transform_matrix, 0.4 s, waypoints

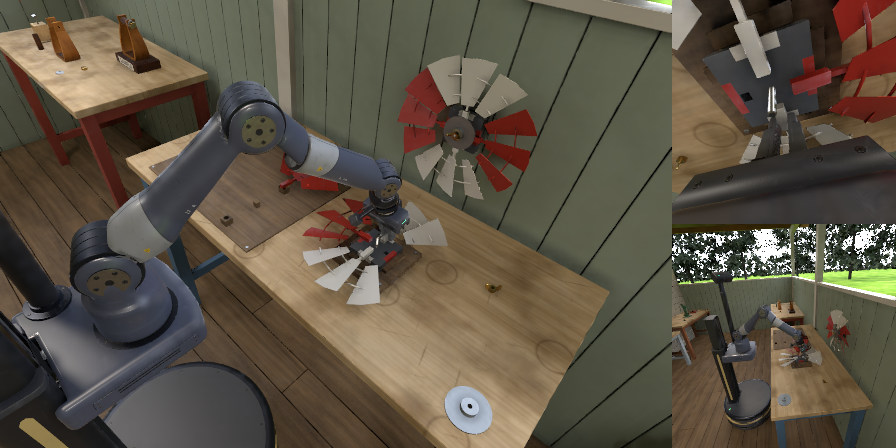R 648 -206 53, 29 0 -96, -1 100 0, 13. Base. Camera -10 -612 779, 55 49 -68, 70 -71 4
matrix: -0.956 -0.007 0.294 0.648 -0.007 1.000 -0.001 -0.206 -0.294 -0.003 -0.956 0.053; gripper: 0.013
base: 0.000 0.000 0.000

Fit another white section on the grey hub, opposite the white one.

matrix: -0.954 -0.001 0.301 0.649 -0.002 1.000 -0.004 -0.206 -0.301 -0.004 -0.954 0.063; gripper: 0.031
